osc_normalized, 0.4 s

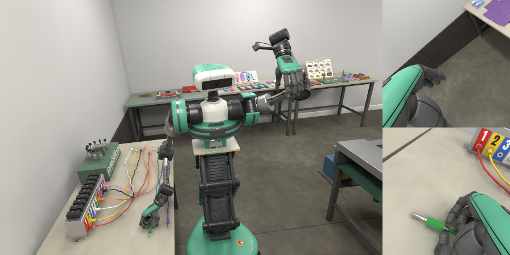R 364 -418 815, 34 -1 -94, -2 -100 0, 6, tips 19 32 106, 18 63 107, 6 43 74, -10 40 66, -22 39 59. L 405 224 1500, 0 0 -100, -100 0 0, 96, tips 15 12 123, 21 -106 124, 4 -106 125, -13 -107 122, -28 -104 102. Base. Camera 1262 -184 1766, -91 3 -40, 7 99 -9

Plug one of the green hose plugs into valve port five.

[0.000, 0.000, 0.000, 0.000, 0.000, 0.000, 0.97, -0.007, 0.028, 0.001, 0.000, -0.029, 0.001, 0.000, 0.000, 0.000, 0.000, 0.000, 0.000, 0.000, 0.000, 0.000, 0.000, 0.000, 0.000, 0.000, 0.000, 0.000, -1.00, 0.000, 0.000, 0.000, 0.000, 0.000, 0.000, 0.000, 0.000, 0.000, 0.000, 0.000, 0.000, 0.000, 0.000, 0.000, 0.000, 0.000, 0.000]
